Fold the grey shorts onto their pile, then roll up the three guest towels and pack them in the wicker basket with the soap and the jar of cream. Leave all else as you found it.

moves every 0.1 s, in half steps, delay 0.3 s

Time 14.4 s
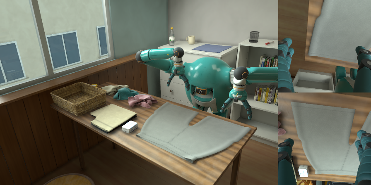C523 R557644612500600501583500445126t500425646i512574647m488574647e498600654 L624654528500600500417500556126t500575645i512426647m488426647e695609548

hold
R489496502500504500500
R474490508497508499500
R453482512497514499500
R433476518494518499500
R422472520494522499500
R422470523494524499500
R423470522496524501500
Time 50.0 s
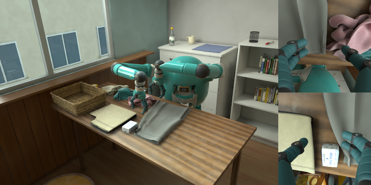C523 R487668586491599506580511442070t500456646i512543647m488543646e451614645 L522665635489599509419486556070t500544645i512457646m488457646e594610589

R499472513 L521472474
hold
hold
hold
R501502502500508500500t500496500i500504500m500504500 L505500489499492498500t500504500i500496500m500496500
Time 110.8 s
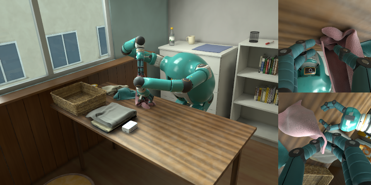C523 R495625638498591458496458410000t500493646i512505647m488505648e465600725 L501668618519580557411489544037t500528646i512473647m488473647e564634589

hold
hold
L499500498
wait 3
L504502507
L507506514
L511510524
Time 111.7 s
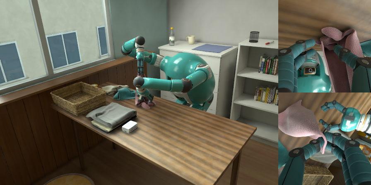C523 R495625638498591458496458410000t500493646i512505647m488505648e465600725 L501668618519580557411490544037t500528646i512473647m488473647e564634589

L514514532
L516514532
L516514532
L515514533
L515516533
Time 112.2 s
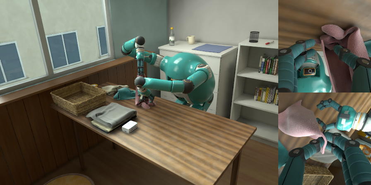C523 R495625638499591458496458410000t500493646i512505647m488505648e465600725 L504670623519580557411490544037t500528646i512473647m488473647e568637587

L512512526
L509508518
L504504509
hold
hold
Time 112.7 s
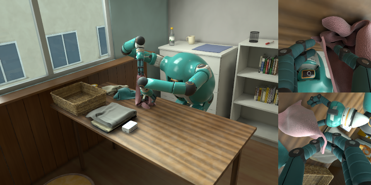C523 R495625638499591458496458410000t500493646i512505647m488505648e465600725 L508674631519580557411490544037t500528646i512473647m488473647e570639585

hold
Lt500495500i500505500m500506500
hold
Lt500495500i500505500m500506500
Lt500495500i500505500m500506500
Lt500495500i500505500m500506500
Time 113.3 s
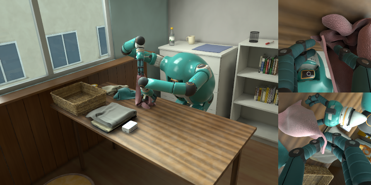C523 R495625638498591458496458410000t500493646i512505647m488505648e465600725 L508674632519580557411490544033t500525646i512475647m488476647e570639585

Lt500495500i500505500m500506500
Lt500495500i500505500m500506500
Lt500495500i500505500m500506500
Lt500495500i500505500m500506500
Lt500495500i500505500m500506500
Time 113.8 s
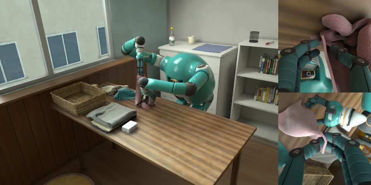C523 R495625638498591458496458410000t500493646i512505647m488505648e465600725 L508674632519580557411489544017t500518646i512483647m488484647e570639585

Lt500495500i500505500m500506500
Lt500495500i500506500m500506500
Lt500495500i500506500m500506500
Lt500495500i500506500m500507500
Lt500493499i500507499m500506499
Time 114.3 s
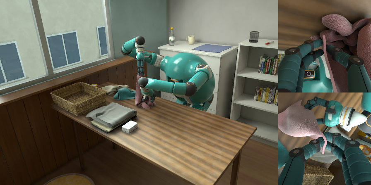C523 R495625638498591458496458410000t500493646i512505647m488505648e465600725 L508674632519580557411489544002t500510646i512490647m488493647e570639585

Lt500498499i500508499
Lt500492496i500507497m500508496
Lt500485493i500511494m500513494
Lt500479490i500515492m500517492
Li500516492m500517491
Lt500480490
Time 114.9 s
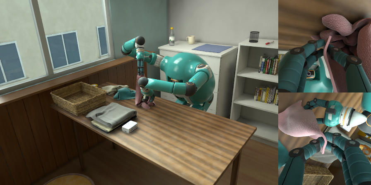C523 R495625638498591458496458410000t500493646i512505647m488505648e465600725 L508674632519580557411490544000t500509647i512493648m488496648e570639585

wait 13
R500500500498502501500 L506496494497496502500
R500500500498506501500 L510494486492490505500
R499498498497510502500 L515488478486482507500m500516492
R499498498494512502500 L520484475481478508500
R500498500494514502500 L520482472479476509500
R500498500496514501500 L520482472479476509500t500480490
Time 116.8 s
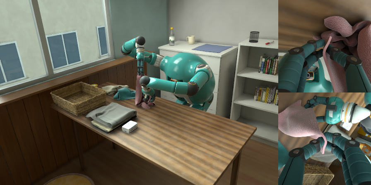C523 R495625638496590456492456410000t500493646i512505647m488505648e466600725 L510673629512584553408489538000t500509647i512493648m488496648e575637582

R501498497496512501500 L520478472478476507500
R501498497494512502500 L518476473477476508500
R499498498494514502500 L518476476478476510500
R499498498496514501500 L521476477479476509500
R502498499496514501500 L519474478478476507500
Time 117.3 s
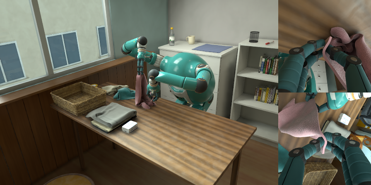C523 R495625637489587453482452414000t500493646i512505647m488505648e466599726 L514668621494593536403487519000t500509647i512493648m488496648e588630578

R502498499494514502500 L519472478478476507500e531466499
R500498500494514502500 L518472481479476509500e532464501
R500500500496512501500 L517472482479476509500
R499500498494512502500 L518470483478474507500
R499498498494514502500 L518470483479474509500
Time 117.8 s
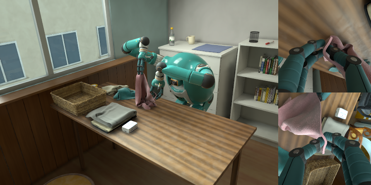C523 R494624637482585450472447420000t500493646i512505647m488505648e467597726 L519661615480597514402480500000t500509647i512493648m488496648e598621577

R500498500495514503500 L517468486484474513500
R502498499495512503500 L517466486488474515500
R502500499495512503500e508486497 L517466486491472515500
R502500499495514503500 L517462486491472515500
R502498499495514503500 L516460487489472517500
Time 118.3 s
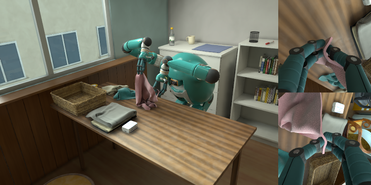C523 R494624637474582449464443426000t500493646i512505647m488505648e468596725 L524652610469595492407468480000t500509647i512493648m488496648e604615577

R502500499495514503500 L516458487489472517500
R503500498495514503500 L515456490492472517500
R503498498495512503500 L515454490492472517500
R502498499495512503500 L515452490491472515500
R502498499495514503500 L514450488489472517500
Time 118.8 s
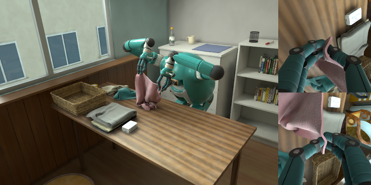C523 R494624636465579449457438434000t500493646i512505647m488505648e470593723 L528641606459587474422452461000t500509647i512493648m488496648e610610578

R503500498495514503500 L513448491489472517500
R503500498495512503500 L513450491491474515500
R502500499494510502500 L510458493494478513500
R502500499497508502500 L507470496495484511500
L503484498496490505500
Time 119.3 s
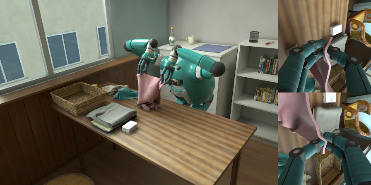C523 R495623636456575450452434443000t500493646i512505647m488505648e472591720 L531627603455578456442437448000t500509647i512494648m488496648e611605580

hold
hold
hold
hold
hold
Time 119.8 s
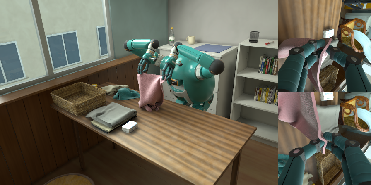C523 R495624636454574451450433445000t500493646i512505647m488505648e473591719 L532623602455574451450433445000t500509647i512494648m488496648e610603581

hold
R501496502 L500496500
R501486502e495504492 L501486502e496496498
R501472502e493504486 L501472502e491492497
R500462500e495496484 L498460501498500501500e486486497
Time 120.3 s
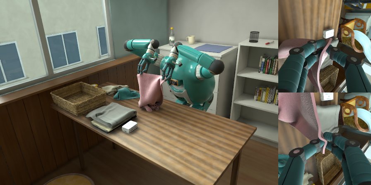C523 R495623636454574451450433445000t500493646i512505647m488505648e473591719 L532623602455574451450433445000t500509647i512494648m488496648e610603581

R500452500e497490485 L500450500498500501500e484480498
R501450502e500482488 L501450502e488474500
R501456502e500476493 L501456502e494470502
R502460499498500501500e501474494 L500458500e497468502
R500458500e502472496 L500458500e499466503
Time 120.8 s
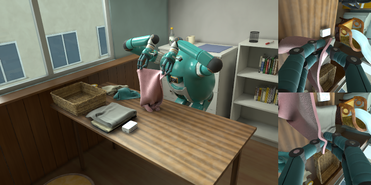C523 R495612636454574451450433445000t500493646i512505647m488505648e472589716 L533612602454574451450433445000t500509647i512494648m488496648e606598581

R500456500e503470498 L500456500e499466503
R500460500e503470498 L500460500498500501500e502466503
R500460500e503470498 L501460502e502464503
R501456502e504466499 L501456502e503460505
R501452502e507464500 L500452500e504458507
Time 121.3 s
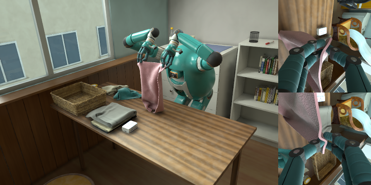C523 R495600636454573450451432446000t500493646i512505647m488505648e472581715 L533600602454574450450432446000t500509647i512494648m488496648e606589581

R500460500e507468500 L500458500e506462506
R500460500e507470500 L500460500e506464506
R499462498e508472502 L499462498e507462507
R498476497e508478504 L499474498e513466508
R498494497502500499500e503498498 L496492498502500499500e508486504
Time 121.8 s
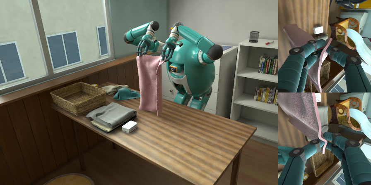C523 R496588636454573450451432446000t500493646i512505647m488505648e474572715 L533588603454573450450432446000t500509647i512494648m488496648e607578583

R496506498e500514493 L496504498e499504498
L498508497502500499500
hold
hold
hold
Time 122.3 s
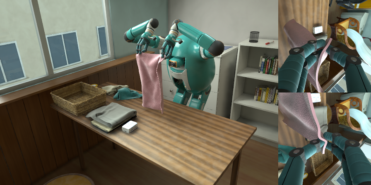C523 R495587635454574451450433445000t500493646i512505647m488505648e475572715 L532587602455575451450433445000t500509647i512494648m488496648e608575584

hold
hold
hold
hold
hold
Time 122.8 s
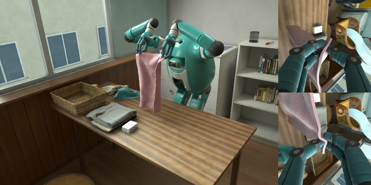C523 R495586636454574451450433445000t500493646i512505647m488505648e475572715 L532586602454574451450433445000t500509647i512494648m488496648e608575584

hold
hold
hold
hold
hold
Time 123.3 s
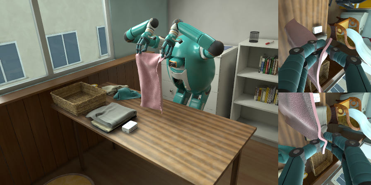C523 R495586636454574451450433445000t500493646i512505647m488505648e475572715 L532586602454574451450433445000t500509647i512494648m488496648e608575584

hold
hold
hold
hold
hold
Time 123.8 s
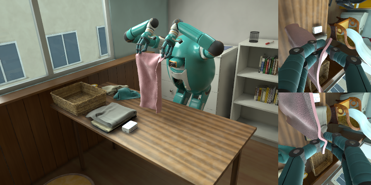C523 R495586636454574451450433445000t500493646i512505647m488505648e475572715 L532586602454574451450433445000t500509647i512494648m488496648e608575584

hold
hold
hold
hold
hold
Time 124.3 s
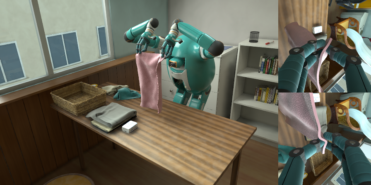C523 R495586636454574451450433445000t500493646i512505647m488505648e475572715 L532586602454574451450433445000t500509647i512494648m488496648e608575584

hold
hold
hold
hold
B501501500
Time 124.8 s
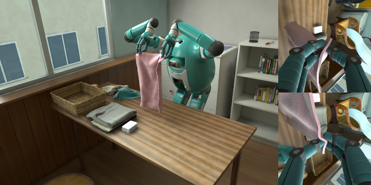C523 R495586636454574450450432445000t500493646i512505647m488505648e475572715 L532586602454574451450433445000t500509647i512494648m488496648e608575584

B501504501
B500508502
B500513502
B500517503
B500520504
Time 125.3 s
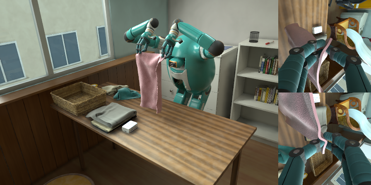C523 R496586634454574450450433445000t500493646i512505647m488505648e476572713 L533586601454574451450433445000t500509647i512494648m488496648e609575583

B500522505
B500525505
B500529506
B500532506
B501534507
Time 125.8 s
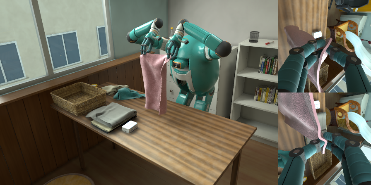C523 R504586624455574450451432445000t500493646i512505647m488505648e483572703 L542586591455574450451433444000t500509647i512494648m488496648e618575574

B501535507
B500536507
B500538507
B500539508
B500539508
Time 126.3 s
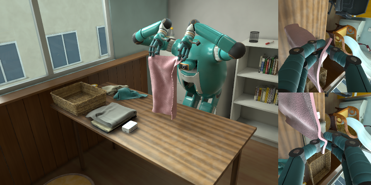C523 R519586608456574449453433443000t500493646i512505647m488505648e495572686 L557586576456574449452433443000t500509647i512494648m488496648e634575561

B500538508
B500538508
B500537507
B501536507
B501534507
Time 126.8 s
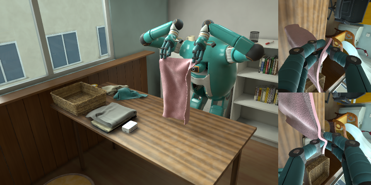C523 R536586590458574447455433442000t500493646i512505647m488505648e510572667 L575586559458574448454433442000t500509647i512494648m488496648e652575547

B500532507
B500529506
B500526505
B500523504
B500520504
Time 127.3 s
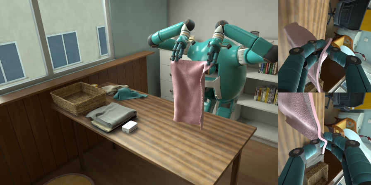C523 R551586575459574446456433441000t500493646i512505647m488505648e523572652 L591586545459574447455433441000t500509647i512494648m488496648e668575535

B500517503
B500513503
B500509502
B501505501
hold
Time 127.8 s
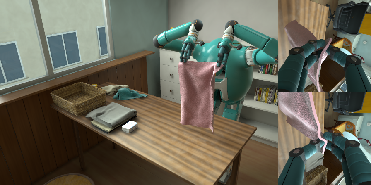C523 R560586567460574446457432440000t500493646i512505647m488505648e530572643 L600586537460574446456433440000t500509647i512494648m488496648e677575528

hold
hold
hold
hold
hold
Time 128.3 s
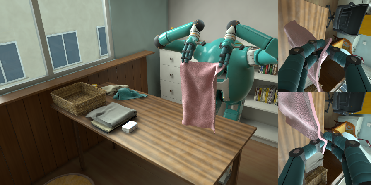C523 R560586566460574446457433440000t500493646i512505647m488505648e531572642 L601586536460574446456433440000t500509647i512494648m488496648e678575527

hold
hold
hold
hold
hold
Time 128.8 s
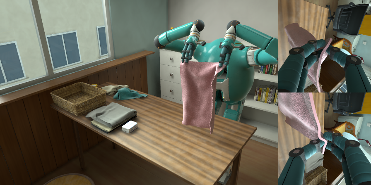C523 R560586566460574446457432440000t500493646i512505647m488505648e531572642 L601586536460574446456433440000t500509647i512494648m488496648e678575527

hold
hold
hold
hold
hold
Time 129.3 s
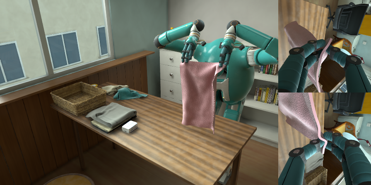C523 R560586566460574446457432440000t500493646i512505647m488505648e531572642 L601586536460574446456433440000t500509647i512494648m488496648e678575527

hold
hold
hold
hold
hold
hold
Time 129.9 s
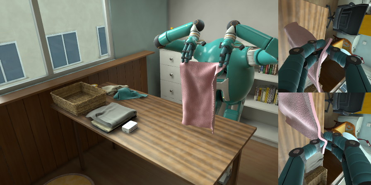C523 R560586566460574446457432440000t500493646i512505647m488505648e531572642 L601586536460574446456433440000t500509647i512494648m488496648e678575527

R485500491497502502500e495492511 L483500489497500502500e499494503
R466500481493504504500e492486520 L464500478492502505500e499486506
R447500470490504507500e488496522 L444500465490504507500e496480505
R434500462488504508500e485510517 L430500455488506508500e484490505
R427504457487504509500e486518512 L423502448488506510500
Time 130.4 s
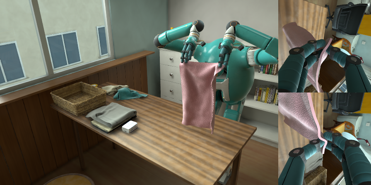C523 R557586564458572445457431442000t500493646i512505647m488505648e530570644 L597586534459572444457431442000t500509647i512494647m488496648e678574527

R425504456487504509500e488520508 L422504446488504510500
R427500455488504510500e490518507 L423502448488504510500
R430498455488504510500e495524496 L424500450486506512500
R430504455489504509500 L424504447488506510500
R430500452488504508500 L423500445488504510500
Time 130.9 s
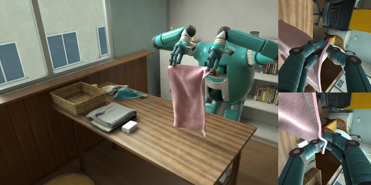C523 R538586552450562439461421452000t500493646i512505647m488505649e527574647 L577585521451562439461422451000t500509647i512494647m488497648e670574528

R430506452489504509500 L426506446489504509500
R432508451489504509500 L427508447489504509500
R434512450491502508500 L429512446491504508500
R431518450491502508500 L428516445491504508500
R431522450491502508500e508518480 L428520445491502508500
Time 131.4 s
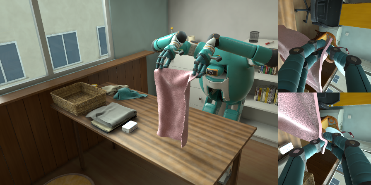C523 R518587540443552436466415461000t500494646i512505647m488505649e527580644 L556587507444552436466415461000t500509647i512494647m488497648e659579529

R437524451490502507500e510516479 L432524447491502508500
R449518459492502505500 L444520455493502507500e459514515
R465514473 L463516469496502505500
R490516492 L486518493
R509528511502500499500 L508530512502500499500
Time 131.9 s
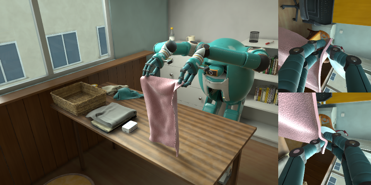C523 R501592527439544434470410468000t500494646i512505647m488505649e530585638 L538592493440544433470410467000t500509647i512494647m488497648e646585533

R524538525505500497500 L523538528505500497500
R530548535507500493500 L530548535508500495500
R534556537507500493500 L534558537509500492500
R532554538507500493500 L535556539507500493500
R534556537507500493500 L535556539507500493500
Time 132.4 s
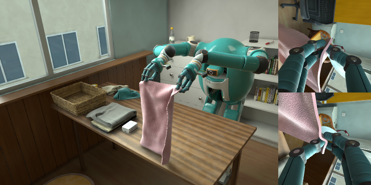C523 R503601530440547435468412465000t500494646i512505647m488505649e528589640 L540600496440547435469412465000t500509647i512494647m488497648e649588531

R534554537507500493500 L534556537507500493500
R534556537508500495500e487516520 L534556537508500495500
R534556537508500495500e489514519 L535556539508500495500
R535556539507500493500e490518518 L535554539507500493500
R535554539506500494500 L534554540507500493500
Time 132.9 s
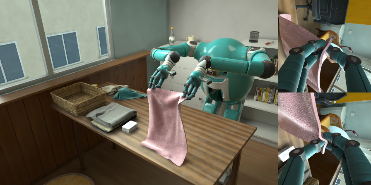C523 R513616540443554438463416460000t500494646i512505647m488505649e523595647 L550616507443554438464416460000t500509647i512494647m488497648e656594528

R534554540506502494500 L534556540507500493500
R534554537507500493500 L535556539507500493500e518514495
R536552536507500493500 L536554541507500493500
R535554539508500495500 L536552541508500495500
R536552541508500495500 L536552541508500495500
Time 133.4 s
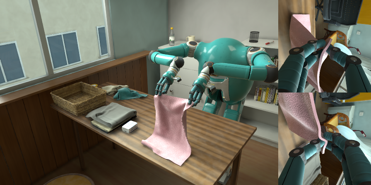C523 R523631551447561441459421455000t500494646i512505647m488505649e521601652 L560631517446561442459421455000t500509647i512494647m488497648e662599526

R536552541507500493500e496516512 L536550541507500493500
R536552541507500493500 L537550542507500493500
R537550542507500493500 L537552542507500493500
R539550541507500493500 L537550542507500493500
R536550541506500494500 L537550542507500493500e507518500
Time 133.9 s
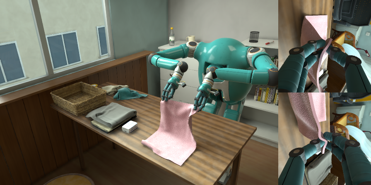C523 R533645562450568446454426450000t500494646i512505647m488505649e520606655 L570645528450568446454426450000t500509647i512494647m488497648e666605525

R537550542507500493500 L539550544507500493500e507518500
R539550544510502493500 L539548544508500495500e508522502
R540546543510500493500 L539546544508500495500e507522503
R539546541509500492500e502510503 L540548543509500492500
R539548544509500492500e501508502 L540546546511500491500
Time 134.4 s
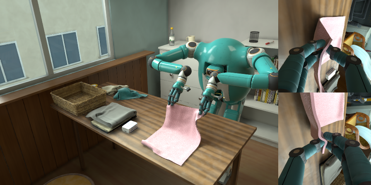C523 R543659574455574451450433446000t500494646i512505647m488505649e520614658 L580658540454574451450432446000t500509647i512494647m488497648e669611525

R540546543509500492500e504516502 L540546546511500491500
R542550546512500490500 L541548547511500488500
R539542544512500490500 L539540544512500490500
R525528527 L526528528
R508510509503500498500 L508510509503500498500
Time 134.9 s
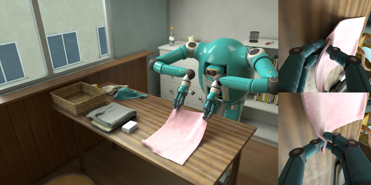C523 R554671585461581457445442440000t500494646i512505647m488505649e521619659 L591671552460581457445442440000t500509647i512494648m488497648e670617527

hold
hold
hold
hold
hold
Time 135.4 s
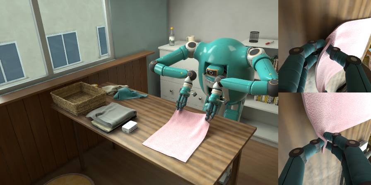C523 R558675589463584460443446438000t500493646i512505647m488505649e521621659 L595675556463584460443446438000t500509647i512494648m488497648e671619527

R517516518506500494500 L518516520506500494500
R534532537511500488500 L534532537512500490500
R540536543515500486500e504520502 L539534544515500486500
R535528539517500486500e503512501 L536526541516500485500
R533522536519500485500e503510501 L534522537518500483500
R529518533520500482500e502508503 L529518533518498483500
R525514527516500485500e501506504 L522514526516498485500
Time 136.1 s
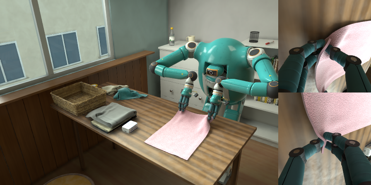C523 R564681596470590467439456434000t500493646i512505647m488505649e522625660 L601681563470590468439456434000t500509647i512493648m488497648e671624528

R517508518511500488500 L517506518514500488500
R508504509507500493500 L508502509
L504502502503500498500
R500500500
hold
